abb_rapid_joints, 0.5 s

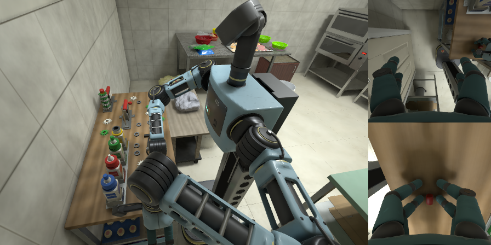R joints 64 8 -95 94 63 -83 92, 351 56 877, 0 0 -100, 100 -6 0, 26, tips 19 -21 131, 19 21 131, -19 21 131, -19 -21 131. L joints 106 86 -88 125 -79 104 -50, 362 342 1140, 0 0 -100, 0 -100 0, 112, tips 19 66 131, 19 -66 131, -19 -66 131, -19 66 131. Torso joints 782. Base. Camera 350 501 1628, -17 -73 -66, -98 18 5
T_ROB_R: MoveAbsJ [63.7,7.8,-95.4,93.6,63.0,-83.2,92.3], vmax, fine, tool0;
T_ROB_R: g_MoveTo 26.1;
T_ROB_R: Set_thumb [18.7,-21.3,130.9];
T_ROB_R: Set_index [18.6,21.0,130.9];
T_ROB_R: Set_middle [-18.6,21.1,131.2];
T_ROB_R: Set_ring [-18.6,-20.6,131.1];
T_ROB_L: MoveAbsJ [105.6,85.9,-88.1,124.6,-79.0,103.7,-50.0], vmax, fine, tool0;
T_ROB_L: g_MoveTo 111.7;
T_ROB_L: Set_thumb [18.6,66.1,131.0];
T_ROB_L: Set_index [18.6,-66.1,131.0];
T_ROB_L: Set_middle [-18.6,-66.1,131.0];
T_ROB_L: Set_ring [-18.6,66.1,131.0];
Set_torso [782.1];
Set_base [0.0,0.0,0.0];

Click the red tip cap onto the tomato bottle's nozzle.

T_ROB_R: MoveAbsJ [63.6,7.8,-95.5,93.6,62.9,-83.0,92.3], vmax, fine, tool0;
T_ROB_R: g_MoveTo 16.2;
T_ROB_R: Set_thumb [18.7,-15.8,130.9];
T_ROB_R: Set_index [18.6,16.3,131.0];
T_ROB_R: Set_middle [-18.6,16.4,131.2];
T_ROB_R: Set_ring [-18.6,-15.9,131.2];
